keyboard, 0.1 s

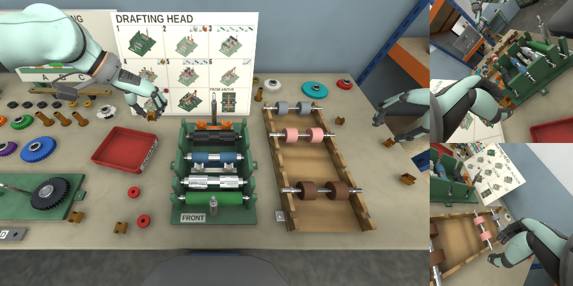R 348 268 216, 0 100 0, -42 0 91, 31, tips 12 17 105, 18 61 105, 3 61 105. L -158 314 302, 0 100 0, -99 0 -12, 17, tips 13 -24 104, 17 -53 105, 3 -54 105. Base. Head 0 42. Camera 460, 0 83 56, 100 0 0

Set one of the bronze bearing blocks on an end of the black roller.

L> d20 f2 s1 e2 x15
